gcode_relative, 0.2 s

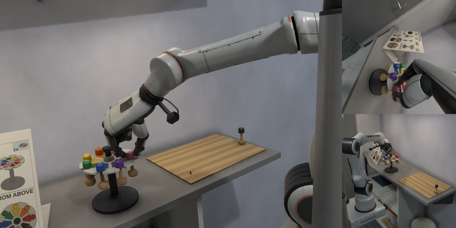R 466 255 163, 42 -21 -88, 44 90 0, 7, tips 21 47 177, 22 86 178, 9 64 88, -14 61 79, -31 60 72. Base. Camera -257 548 469, 82 -51 -26, -55 -83 -10

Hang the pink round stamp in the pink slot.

G91 G1 X0.6 Y-0.4 Z-0.5 A-0.1 B0.1 C-0.5 S0.0
M100 (thumb) -2.7 -17.1 5.0
M100 (index) -2.4 14.3 4.6
